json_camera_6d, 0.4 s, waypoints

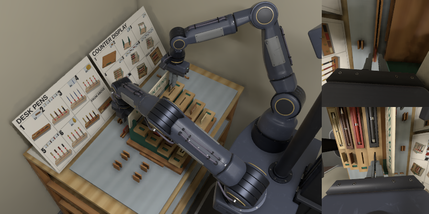R 50 -103 1369, -7 70 72, -84 -42 33, 3. L -149 62 1410, -1 61 79, 84 43 -32, 17. Base. Camera 2058, 1 -61 -79
{"right": {"position": [0.050, -0.103, 1.369], "rotation": [-0.533, 0.581, -0.615, -0.843, -0.424, 0.330], "gripper": 0.003}, "left": {"position": [-0.149, 0.062, 1.410], "rotation": [0.538, -0.666, 0.516, 0.843, 0.429, -0.324], "gripper": 0.017}, "base": [0.000, 0.000, 0.000]}

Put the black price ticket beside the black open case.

{"right": {"position": [0.050, -0.099, 1.373], "rotation": [-0.533, 0.581, -0.616, -0.843, -0.425, 0.328], "gripper": 0.000}, "left": {"position": [-0.149, 0.062, 1.410], "rotation": [0.538, -0.666, 0.516, 0.843, 0.429, -0.324], "gripper": 0.017}, "base": [0.000, 0.000, 0.000]}
